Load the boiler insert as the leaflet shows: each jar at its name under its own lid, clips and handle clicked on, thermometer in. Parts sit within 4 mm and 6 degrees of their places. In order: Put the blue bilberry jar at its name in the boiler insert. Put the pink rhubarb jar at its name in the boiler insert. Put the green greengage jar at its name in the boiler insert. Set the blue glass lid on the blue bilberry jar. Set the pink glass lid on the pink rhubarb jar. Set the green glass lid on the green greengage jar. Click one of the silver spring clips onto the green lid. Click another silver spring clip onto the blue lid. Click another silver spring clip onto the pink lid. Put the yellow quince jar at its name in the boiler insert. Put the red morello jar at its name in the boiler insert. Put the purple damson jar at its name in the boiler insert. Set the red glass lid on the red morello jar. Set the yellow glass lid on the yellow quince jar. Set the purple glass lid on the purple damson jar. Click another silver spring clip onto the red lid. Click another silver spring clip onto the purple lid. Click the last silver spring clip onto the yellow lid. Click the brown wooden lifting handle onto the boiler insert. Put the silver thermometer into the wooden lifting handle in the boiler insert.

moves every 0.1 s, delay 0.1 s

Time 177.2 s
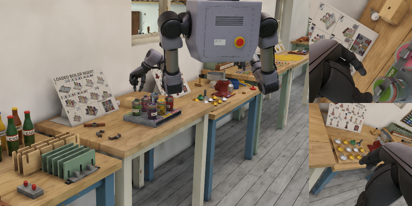C516 R631598801499600506480494598096t515488623i526605624m505606625r484606622l460602603e650606716 L474631775483594469573491433019t515477624i522431626m505456574r489460566l473462559e525606700

L473501478503499519500
L478501473503501519500
L484502467503502518500
L488502463503504518500
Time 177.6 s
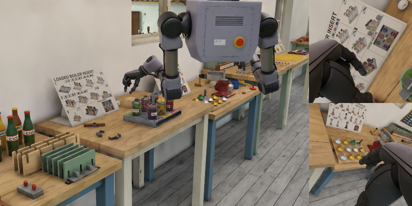C516 R631598801498600506480494598096t515488623i526605624m505606625r484606622l460602603e650606716 L462631766458587472574515434019t515477624i522431626m505456574r489460566l473462559e524611688

L494502459503507517500
L498502457503508516500
L500502456503510515500
L500502456502512515500
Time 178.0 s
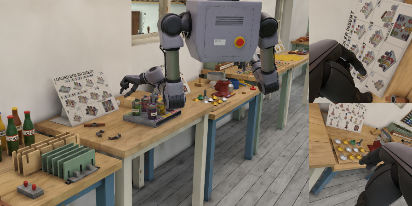C516 R631598801498600506480494598096t515488623i526605624m505606625r484606622l460602603e650606716 L458631749436574481562535430019t515477624i522431626m505456574r489460566l473462559e526615664

L499502456502513513500
L499502455501515511500
L498502454500516509500
L498502456499516507500
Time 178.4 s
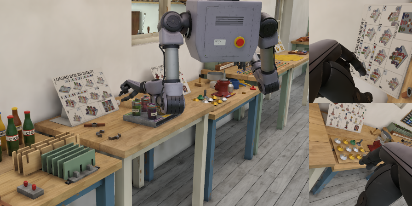C516 R631598801498600506480494598096t515488623i526605624m505606625r484606622l460602603e650606716 L457631730420560498538548420019t515477624i522431626m505456574r489460566l473462559e522611633

L498501457498517506500
L498501457498518505500
L497502458497518503500
L497504459495518502500
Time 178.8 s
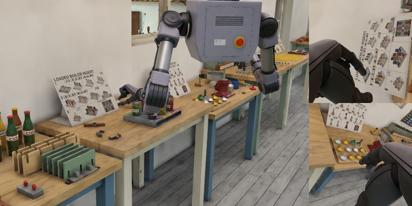C516 R631598801498600506480494598096t515488623i526605624m505606625r484606622l460602603e650606716 L457631712417552518511548413019t515477624i522431626m505456574r489460566l473462559e501592605

L497511463494517501500
L497520469493517500500
L498529480492516499500
L498534489491516498500
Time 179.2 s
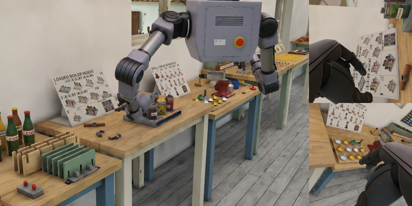C516 R631598801498600506480494598096t515488623i526605624m505606625r484606622l460602603e650606716 L456638696424554537483539409019t515477624i522431626m505456574r489460566l473462559e473566598

L499536496490515498500
L498536499490515498500
L499536500489515497500
L498534500488513496500
